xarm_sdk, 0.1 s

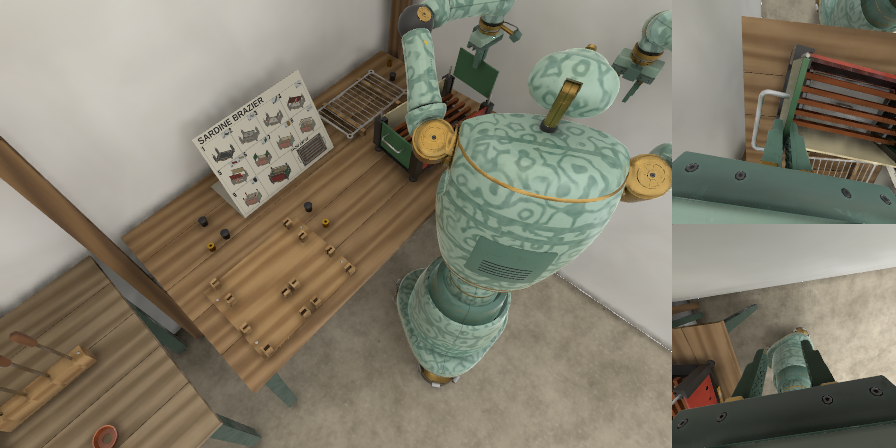R 480 -257 1069, 0 0 -100, -39 -92 0, 44. L 551 151 1050, 1 1 -100, -81 59 0, 6. Base. Camera -658 256 1912, 49 17 -85, 28 -96 -4
right.set_servo_cartesian([479.5, -256.9, 1068.6, -180.0, 0.1, -23.2])
right.set_gripper_position(339)
left.set_servo_cartesian([551.2, 151.1, 1050.4, -179.7, 0.6, -125.9])
left.set_gripper_position(45)
base.move(0.0, 0.0, 0.0)

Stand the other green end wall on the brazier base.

right.set_servo_cartesian([478.9, -257.1, 1068.9, -179.9, 0.1, -23.3])
left.set_servo_cartesian([548.1, 153.9, 1049.9, -179.7, 0.1, -125.9])
left.set_gripper_position(0)
base.move(0.1, 0.0, 0.0)
